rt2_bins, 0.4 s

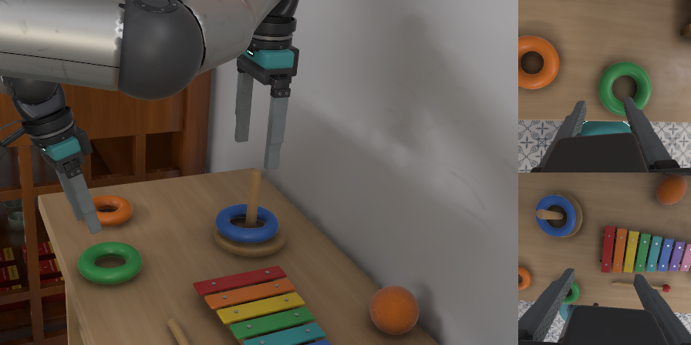R 500 -99 237, 0 0 -100, 0 -100 0, 80. L 307 61 70, 28 -10 -96, 14 -98 14, 50. Camera 131 -787 569, 43 79 -43, 89 -44 9

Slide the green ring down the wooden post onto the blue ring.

0 128 128 128 128 128 128 0 136 124 102 128 128 128 95
